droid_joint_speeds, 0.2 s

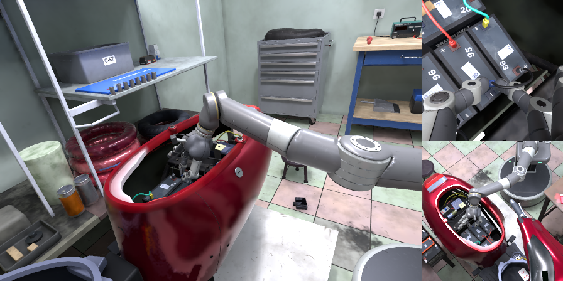R joints 11 80 -95 48 79 95 -5, 792 -454 185, 49 -12 -86, 8 -98 18, 7, tips 0 -17 176, 30 105 172, 0 13 177, -30 105 173. Torso joints 483. Camera 805 243 666, -16 -87 -47, -97 23 -11

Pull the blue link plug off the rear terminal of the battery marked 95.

[-0.12, 0.15, -0.22, -0.11, 0.12, -0.31, 0.25, 1.00, 0.000, 0.001, 0.005, 0.000, 0.000, 0.000, 0.000, 0.000, 0.000, 0.000, 0.029, -0.013, 0.003]
